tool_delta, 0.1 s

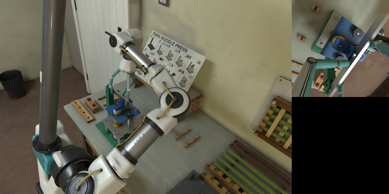R -80 679 815, -13 98 -13, -74 -18 -65, 86, tips 0 19 187, 59 33 200, -53 31 200. Base. Camera 929, 3 64 77, 100 -4 0

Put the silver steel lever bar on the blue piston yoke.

R500498501499500500508t500516490i499500500m501498500
